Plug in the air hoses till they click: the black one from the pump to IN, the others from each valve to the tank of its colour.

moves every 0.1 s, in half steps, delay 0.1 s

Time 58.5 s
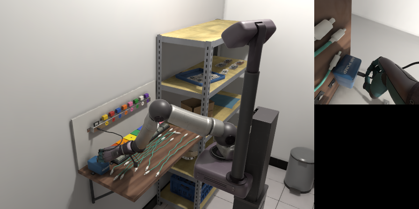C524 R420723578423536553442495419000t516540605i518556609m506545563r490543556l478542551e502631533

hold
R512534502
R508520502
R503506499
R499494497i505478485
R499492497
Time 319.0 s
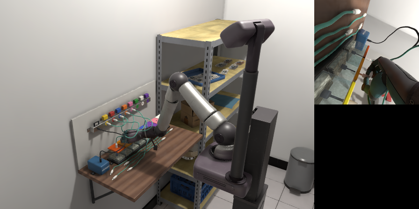C524 R447718619421526556441495419000t518535606i519556608m507545563r490543556l478542551e527619595

R503510499
R503514499
hold
hold
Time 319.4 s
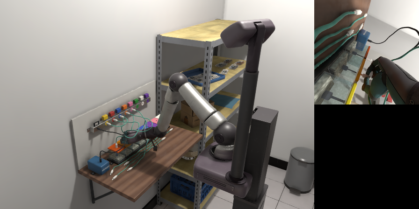C524 R447718619421526556441494419000t517535606i519556608m507545563r490543556l478542551e526620596

hold
hold
hold
R503500502
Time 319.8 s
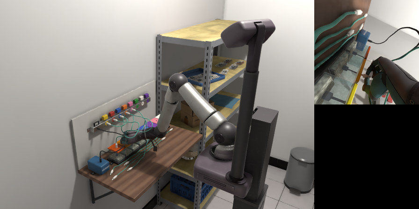C524 R447719619421526556441494419000t516536606i519556608m507545563r490543556l478542551e526621596

R503490502
R503486502499500502500
R502484501500500504500
R502488501498500508500
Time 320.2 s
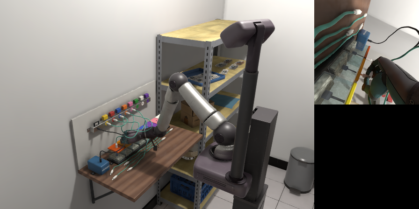C524 R447718620421526556441494419000t517535606i519556608m507545563r490543556l478542551e527620596

R500494500498500508500
R502504501499500506500
R502510501
R503512499
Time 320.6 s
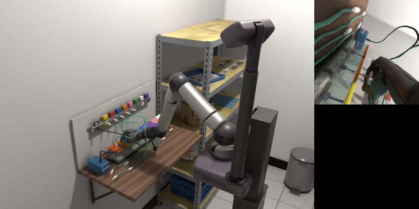C524 R447717620420524555442492419000t517535606i519556608m507545563r490543556l478542551e527621596

R503512499
hold
R503506499
hold
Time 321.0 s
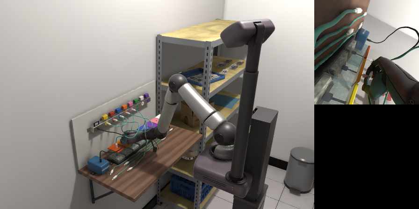C524 R447718620420523555442491419000t517535606i519556608m507545563r490543556l478542551e526622597

hold
R502498501
R502492501
R503488499501500494500
R505486498503500490500
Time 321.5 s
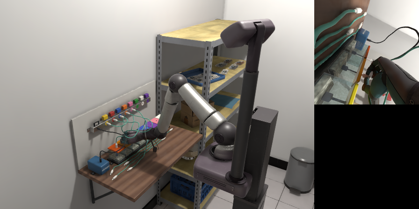C524 R447718620420524555442491419000t517535606i519556608m507545563r490543556l478542551e526622597

R506488497503500486500
R506494497503500486500
R505504496502500488500
R504510497
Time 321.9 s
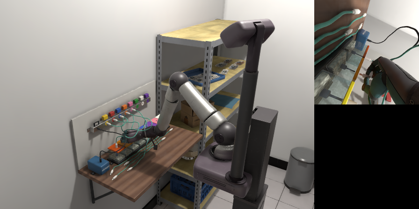C524 R447717619422527556441496419000t517535606i519556608m507545563r490543556l478542551e527618595

R503512499
R503512499
hold
hold
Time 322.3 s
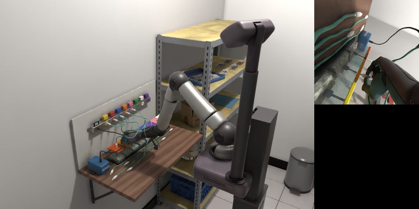C524 R447719619423530556441498419000t517535606i519556608m507545563r490543556l478542551e527618594

hold
R502508501
R502510501
hold
